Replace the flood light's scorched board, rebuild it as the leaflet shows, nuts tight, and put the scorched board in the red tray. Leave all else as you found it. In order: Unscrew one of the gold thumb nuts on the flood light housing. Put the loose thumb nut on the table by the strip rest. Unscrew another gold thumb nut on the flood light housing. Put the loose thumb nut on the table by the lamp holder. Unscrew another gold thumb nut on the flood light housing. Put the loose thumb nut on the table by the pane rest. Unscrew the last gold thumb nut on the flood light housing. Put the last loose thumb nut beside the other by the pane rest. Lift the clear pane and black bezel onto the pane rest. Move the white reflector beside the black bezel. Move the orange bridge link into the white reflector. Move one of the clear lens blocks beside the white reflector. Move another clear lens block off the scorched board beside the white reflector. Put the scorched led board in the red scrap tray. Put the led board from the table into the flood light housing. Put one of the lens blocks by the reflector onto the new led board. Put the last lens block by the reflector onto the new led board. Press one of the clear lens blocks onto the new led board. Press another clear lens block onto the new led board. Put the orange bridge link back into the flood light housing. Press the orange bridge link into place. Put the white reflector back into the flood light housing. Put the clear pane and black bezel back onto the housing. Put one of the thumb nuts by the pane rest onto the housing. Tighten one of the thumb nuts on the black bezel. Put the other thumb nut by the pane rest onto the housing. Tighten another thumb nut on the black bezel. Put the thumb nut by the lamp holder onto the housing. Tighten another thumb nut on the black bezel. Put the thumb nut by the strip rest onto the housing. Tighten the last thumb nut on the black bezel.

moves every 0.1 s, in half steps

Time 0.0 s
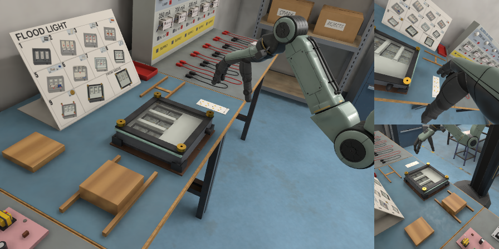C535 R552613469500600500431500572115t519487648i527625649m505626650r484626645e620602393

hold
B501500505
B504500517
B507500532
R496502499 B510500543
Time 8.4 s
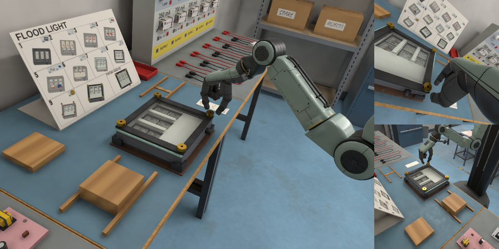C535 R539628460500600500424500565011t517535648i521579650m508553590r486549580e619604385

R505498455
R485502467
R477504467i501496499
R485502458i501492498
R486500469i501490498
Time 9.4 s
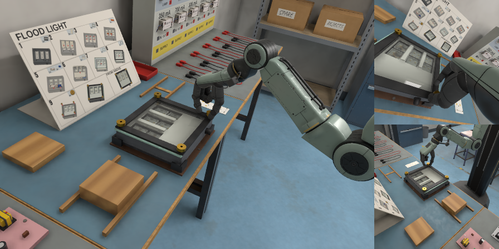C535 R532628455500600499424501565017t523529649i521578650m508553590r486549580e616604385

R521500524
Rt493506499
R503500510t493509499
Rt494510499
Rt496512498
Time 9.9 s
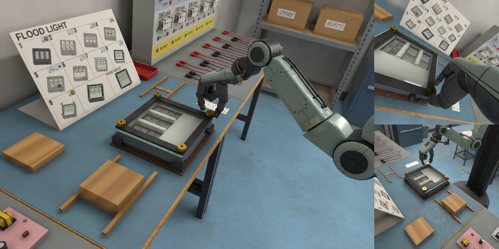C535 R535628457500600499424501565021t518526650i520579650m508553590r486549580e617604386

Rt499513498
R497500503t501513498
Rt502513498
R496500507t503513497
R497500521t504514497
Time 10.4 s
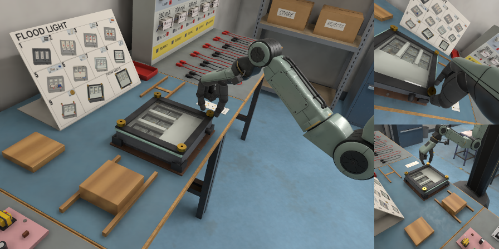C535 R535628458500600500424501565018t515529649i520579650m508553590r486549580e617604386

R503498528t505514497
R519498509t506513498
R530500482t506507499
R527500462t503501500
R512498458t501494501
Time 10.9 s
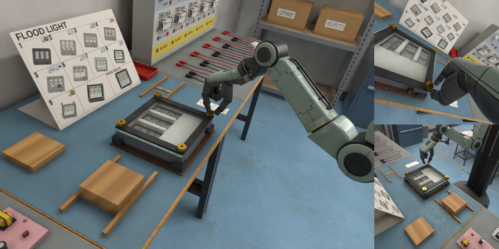C535 R540628457500600500424500565004t522543647i520579650m508553590r486549580e620605383

R493500467500502500500t498491502
R479502468t498491502
R482502461i501493499
R486502462i501491498
R480500487i502489498
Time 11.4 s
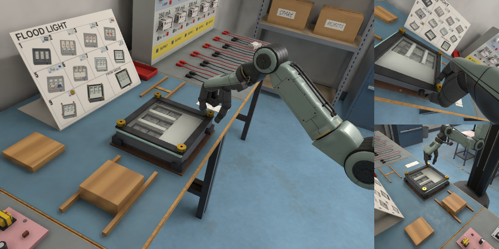C535 R536628448500600500424500565016t520533649i520584651m508553590r486549580e622605380

R471500516i501491498
R473500538i500499500
R489502544i500503501
R509500535
R521498532t497503499i499502500
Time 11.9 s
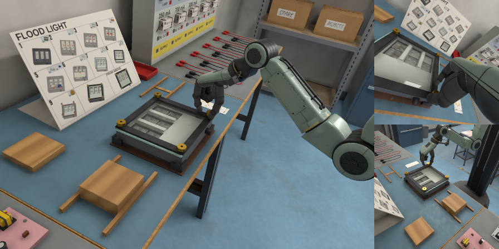C535 R533628455500600499424500565018t525528650i521579650m508553590r486549580e616604385

R518500539t493505499i499501500
R515500540t493509498
R521500515t495512498
R530500482
R527498460t501500500
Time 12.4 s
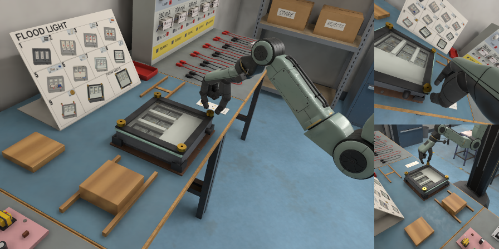C535 R539628460500600500424500565012t517535648i520580650m508553590r486549580e618604385

R511498456t502498501
R491502465
R477504469t501498500
R482502461t501499500i501493499
R488502462i502491499
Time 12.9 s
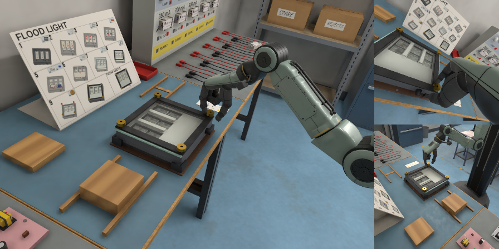C535 R537628450500600500425499566018t519533649i519587651m508553590r486549580e621605380

R480500487i501489498
R469500516i501492498
R473500540i499500500
R489502544i499503501
R509498535
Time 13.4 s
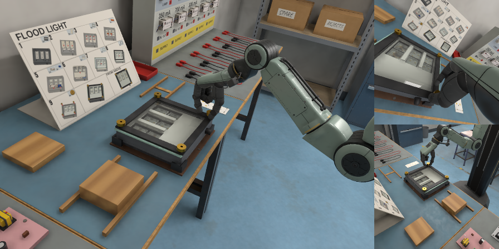C535 R532628454500600499424501565017t522529649i520578650m508553590r486549580e616604385

R521498532
R518500539t494506499i500501500
R514500538t493509498
R521500515t495513498
R531500484t499508498
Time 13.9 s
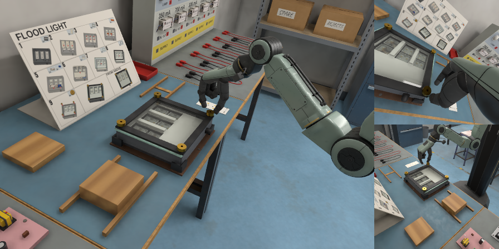C535 R537628461500600500424500565013t518534648i520580650m508553590r486549580e617604387

R527498460t501500500
R511498456t502497501
R491502465
R477504469
R482502461i501493499
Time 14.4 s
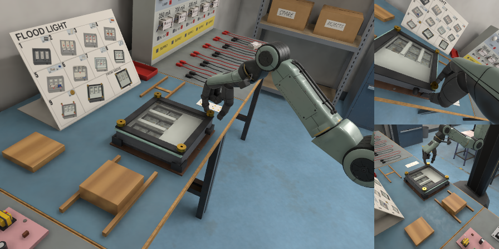C535 R538628453500600501425499566018t519533649i519586651m508553590r486549580e621605381

R488502462i501491499
R480500487i501489498
R469500516i501491498
R473500538i500500499
R489502544i499503501
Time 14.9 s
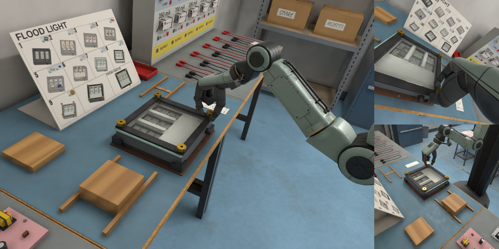C535 R532628452500600500424500565012t519533649i521576649m508553590r486549580e617604383

R510498537
R522498527i500502501
Rt494506498
Rt493508498
R500500506t494510498
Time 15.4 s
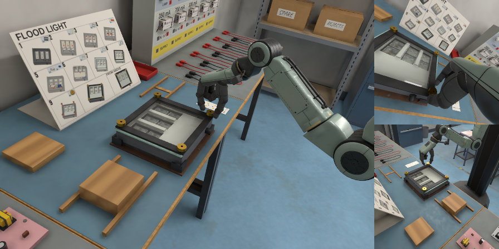C535 R535628457500600499424500565021t522526650i521579650m508553590r486549580e617604385

Rt496512498
Rt498513498
R497498503t500513498
Rt501513497
R494498502t502513497
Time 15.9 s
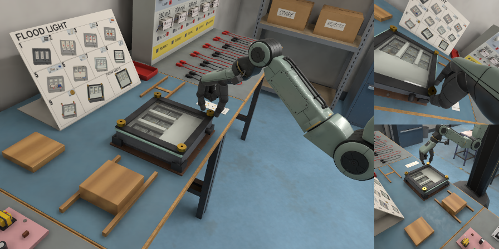C535 R535628457500600500424500565018t515529649i521579650m508553590r486549580e617604385

R496498509t504513497
R496498526t505514497
R505498528t506514497
R522498505
R531498477t505506499
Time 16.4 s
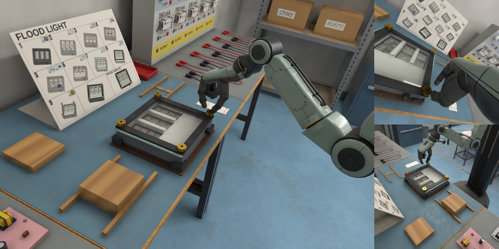C535 R537628461500600500424500565005t519542646i521579650m508553590r486549580e617604386

R525500460t503500501
R508500459t500493502
R489500468t498491502
R479502468t498492502
R483502459i501492498
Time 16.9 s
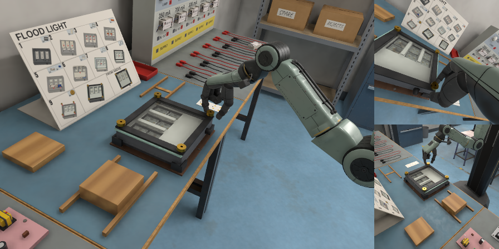C535 R539627453499600501425499566015t520536648i519586651m508553590r486549580e621605381

R485502465i501490498
R475500492i501489498
R471500522
R476500542i500501500
R493500543
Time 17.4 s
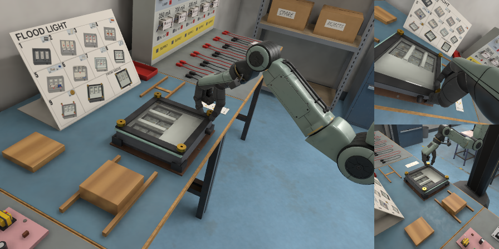C535 R532628453500600500424500565013t520533649i521577649m508553590r486549580e617604384

R513498534i500503501
R521498532
R517500541t493506498
R515500535t492510498
R525500510t494513497
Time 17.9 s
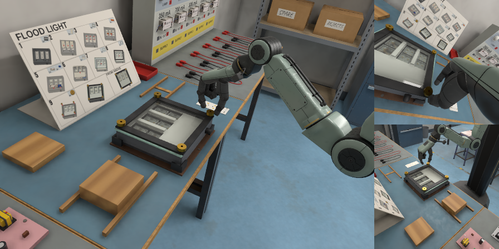C535 R536628461500600500424500565017t518530649i521580650m508553590r486549580e616604387

R529500478t499506499
R524500458t502499501
R507498457
R487500466
R477502467t501499500
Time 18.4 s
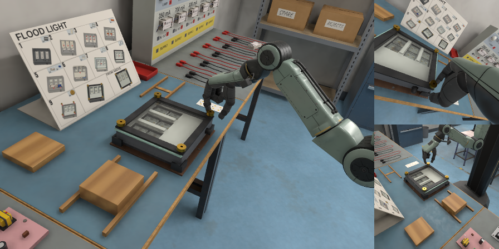C535 R539627454499600501425499566017t519533649i519586651m508553590r486549580e621605381

R484502461i501492499
R487502466i501490498
R477500492i501489498
R469500523
R476500542i500501500
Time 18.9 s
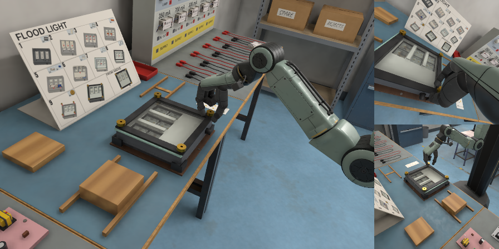C535 R533628450500600500424500565013t519533649i521576649m508553590r486549580e619605382

R493500543i499503501
R513498534
R521498534
R517500541t493506499
R514500536t492510498
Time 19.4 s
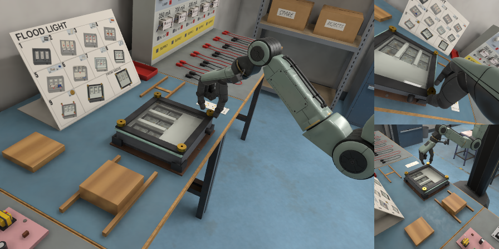C535 R535627459500600500424500565022t520525650i520579650m508553590r486549580e616604387

R522500507t496512498
R529500486t500504499
R519500485t502499500
hold
Rt502498501
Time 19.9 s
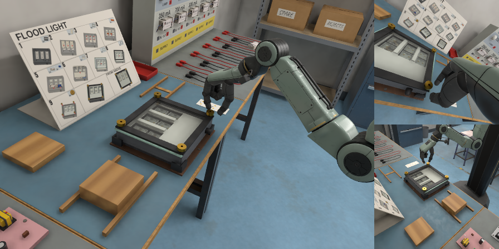C535 R540627459500600500424500565013t519534648i520579650m508553590r486549580e619604385

R499502502
hold
hold
R502498499
hold
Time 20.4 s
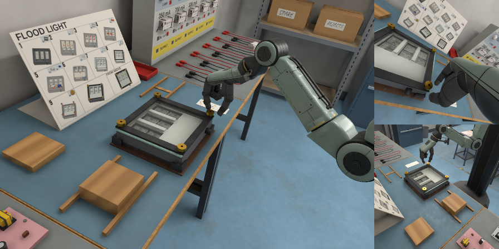C535 R540627459500600500424500565014t520533649i520579650m508553590r486549580e619604385

hold
hold
R507500480
R509500463
R494500462
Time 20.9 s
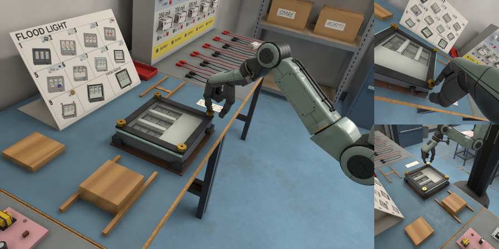C535 R541628456500600500424500565014t520533649i520579650m508553590r486549580e621605382

R481500468
R482502463
R488502462i502490498
R481500482i502488498
R474500511i501491498
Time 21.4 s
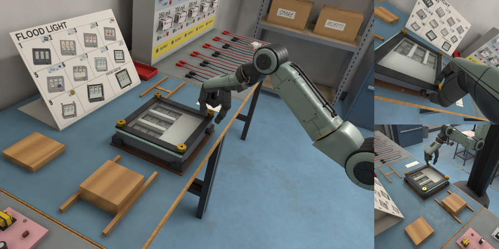C535 R536628448500600500424500565014t520533649i521579650m508553590r486549580e621605380

R490500534i500499500
R515500542i499503501
R517500526
hold
hold
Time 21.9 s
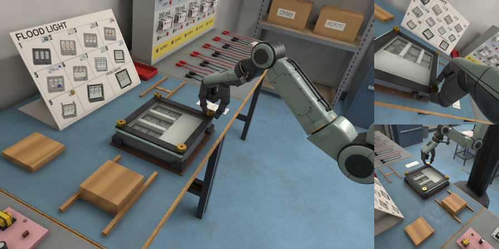C535 R537628455500600500424500565014t520533649i520579650m508553590r486549580e619605383

hold
hold
hold
R500498500
hold
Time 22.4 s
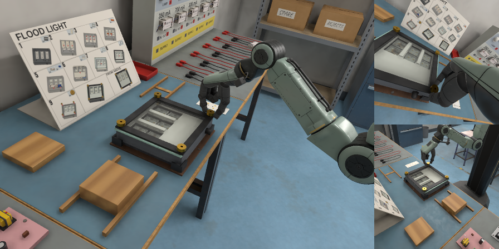C535 R536628455500600500424500565014t520533649i520579650m508553590r486549580e619605383

R498500501
hold
hold
hold
Rt500505500i501495500
Rt500507500i501494500
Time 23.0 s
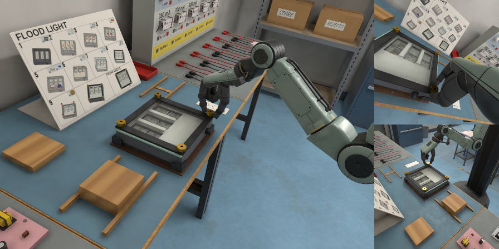C535 R536628455500600500424500565012t520534649i521578651m508553590r486549580e619604383

Rt500503500i501493500
Rt500505499i500495499
Rt501511497i501490497m500500497r500500497
Rt501517495i502485495m500499496r500500496
Rt502517495i503484495m500500496
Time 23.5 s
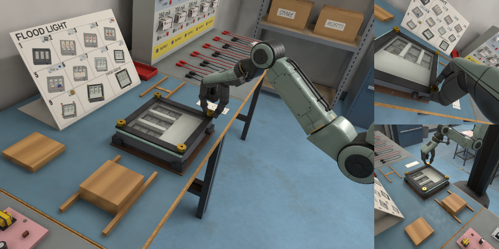C535 R536628455500600500424500565008t520536649i521575651m508552587r486549577e619605383

Rm500500496r500500497
Rm500500496r500500497
Rm500500496r500500497
Rm500500496r500501497
R500498500m500500496r500501497
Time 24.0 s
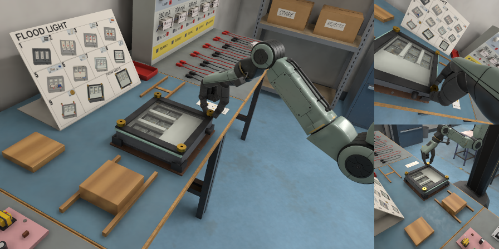C535 R536628455500600500424500565008t520537649i522575651m508553581r486549572e619605383

R500494500
R500490500m500501497r500501497
R500486500
R500482500
R500476500m500501499r500501498
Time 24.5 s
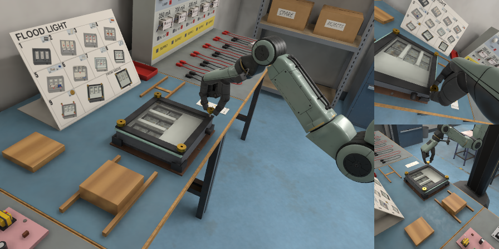C535 R536625455500600500424500565009t520537649i522575651m508554577r486550569e618604384

R500480500
R500490500
hold
hold
hold
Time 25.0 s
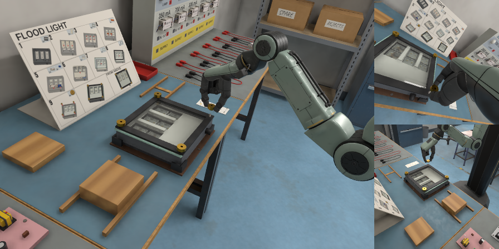C535 R536622455500600500424500565009t520537649i522575651m508555576r486551567e617604385

R486500524
R468500552
R455500572
R449502582
R448500586
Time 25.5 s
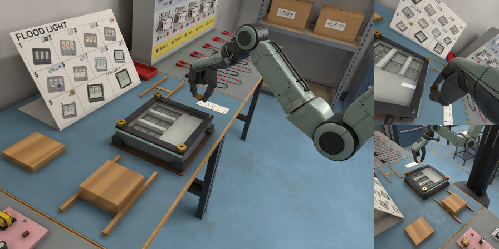C535 R526622471500600499424501565009t520537649i522575651m508554576r486551567e607600396

R448500586
R448506584
R450518579
R466548561
R481576536502500501500
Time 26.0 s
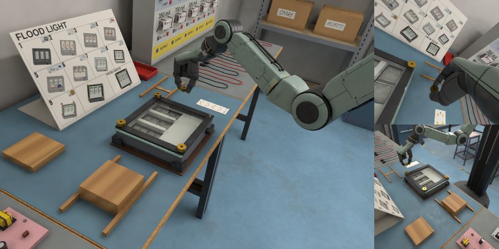C535 R514630491501600499424501565009t520537649i522575651m508555576r486551567e595591412

R493584514
R499572502
R501554498
R501536498
Rt503516495
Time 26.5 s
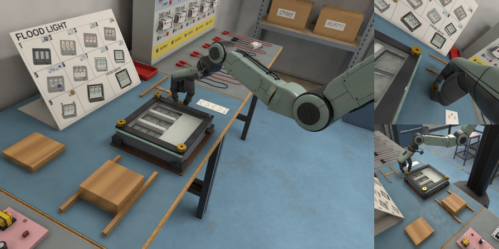C535 R513645492500600500424500565009t520537649i522575651m508555576r486551567e596592412

R499506498
R499502498
hold
Rt502512497i501488496
Rt500504499i500496499
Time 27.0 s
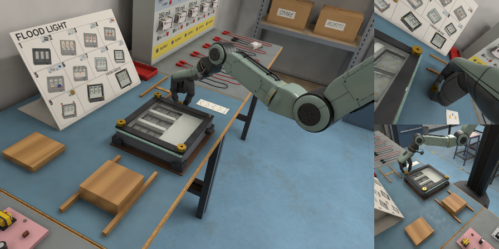C535 R513645492500600500424500565009t521536649i521575651m508555576r486551567e596592411

Rt499500500i500501500
Rt500499500
Ri500501500
Rt500500499i500501500
Rt500498500i500504500
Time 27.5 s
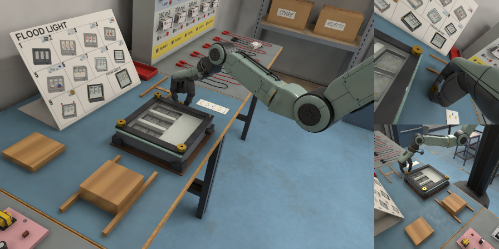C535 R513645492500600500424500565013t520533649i521576650m508555576r486551567e596592411

Rt500496500i499507500m500498503r500499504
Ri499507500m500499504r500499506
Rt499499500i498506500m500498509r500499506
R501496502m500499509r500499507
R501470502t500501500m500498505r500499506
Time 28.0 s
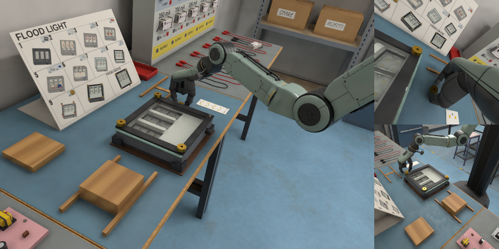C535 R513644492500600500424500565018t519531649i520584650m508552586r486549576e596592411

R500440500i500498500m500500503r500499505
R498416499t500501500i500497500m500501502
R492404494i501497500m500501502
R469416477i500498500m500501502
R445438457
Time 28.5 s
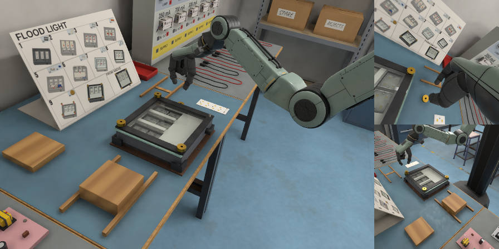C535 R509622489499600500424499565016t520532649i520582650m508552589r486549579e593590413

R427466443
R422488440
R435498449
R453500465
R476500481
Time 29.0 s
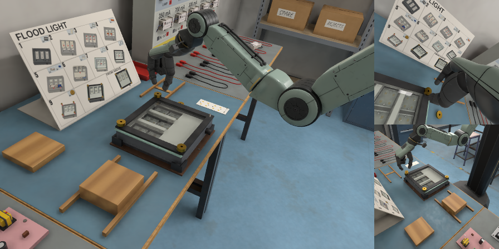C535 R492620476500600500424500565016t520532649i520581650m508552589r486549579e583587409

hold
R499500498
hold
R500502500t500501500i500498500
R500518500
R500536500
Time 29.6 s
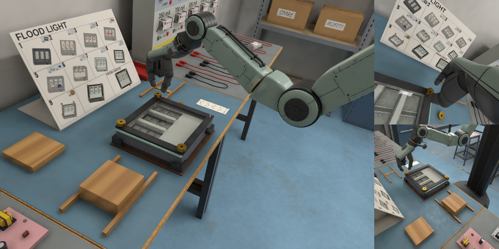C535 R492622476500600500424500565015t520532649i520580650m508552589r486549579e583587409

R500540500
R504534499
R520518497
R530506494
R514500490
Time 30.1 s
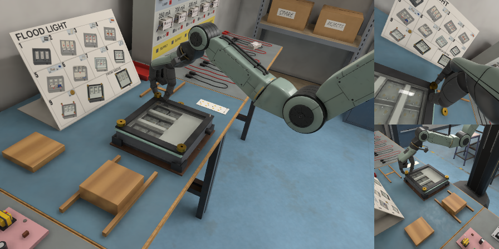C535 R495628475500600500424499565018t520532649i519586651m508553589r486549579e587590407

R494502479i501495499
R487502466i501492498
R487502458i502489498
R477502477499498498500i502486498
R469500508i502488498
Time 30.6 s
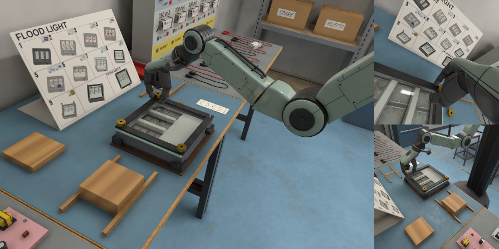C535 R490628469500600500424500565013t520532649i521576649m508553589r486549579e586590404

R472498534i500499500
R487500545i499504501
R506498540
R521496532
R520498536t494505499
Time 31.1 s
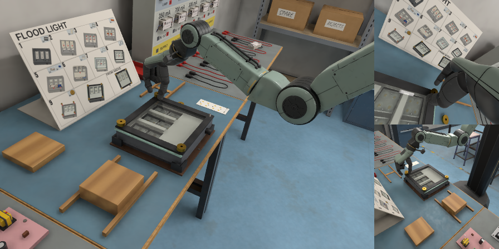C535 R490628478501600500424501565021t525525650i520579650m508553589r486549579e582586410

R515500542t492508498i500501500
R520500522t493512497
R529500490t498511498
R528500466t501501500
R515496455t502498501
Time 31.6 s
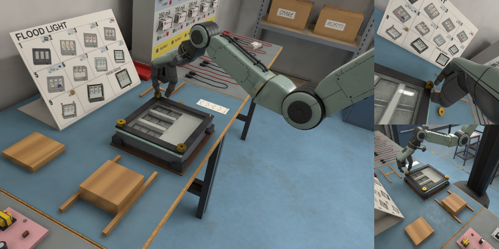C535 R496628478500600500424500565012t518535648i521579650m508553589r486549579e586589409

R496500460t502497501
R479502468
R479502460i501493499
R486502456i501490498
R480502478i501488498
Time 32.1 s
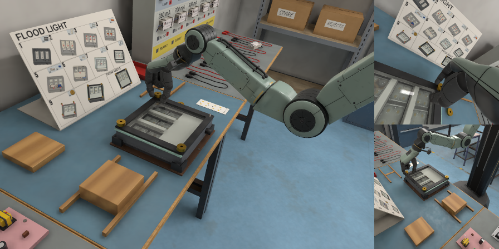C535 R492628468500600500424500565014t519533649i520580650m508553589r486549579e587591404

R470500512i501490498
R472500536i500499500
R486502547i499503501
R506498540
R521496532
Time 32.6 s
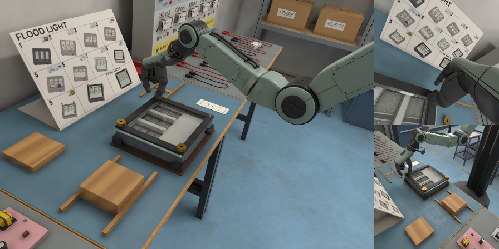C535 R489628477501600499424501565019t525528650i520579650m508553589r486549579e581586409

R520498536i500501500
R513500542t493508498
R520500522t494512498
R530500490t497511498
R528500466t501502500
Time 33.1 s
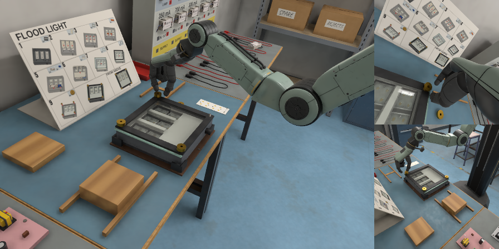C535 R495628480500600500424500565011t517536648i520579650m508553589r486549579e585587410

R515496455t502498500
R496500460
R479504468t501498500
R477504460i501493499
R484502457i501490498
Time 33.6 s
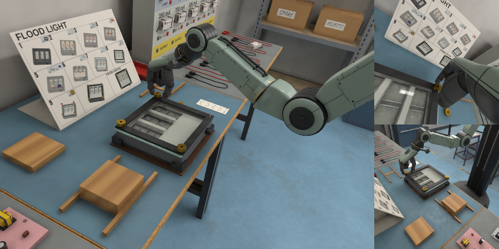C535 R493628472500600500424500565018t519533648i519588651m508553589r486549579e587590405

R480500478i502488498
R472500511i501490498
R472500536i500499500
R487502547i499503501
R506498540
